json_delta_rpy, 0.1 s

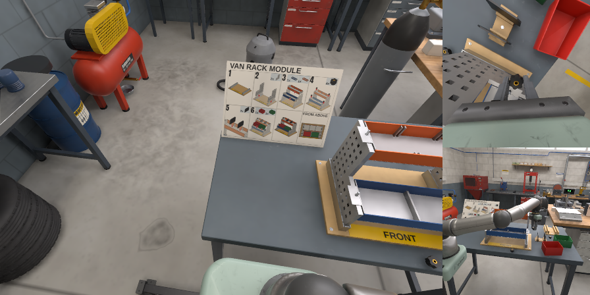R 344 -568 157, 0 -1 -100, -83 -56 0, 29. Base. Camera 8 161 681, 62 9 -78, 14 -99 0

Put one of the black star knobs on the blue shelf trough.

{"arm": {"position": {"x": -2.6, "y": 13.7, "z": 5.6}, "rotation": {"roll": 0.1, "pitch": 0.0, "yaw": 1.8}, "grip": 0.00}}
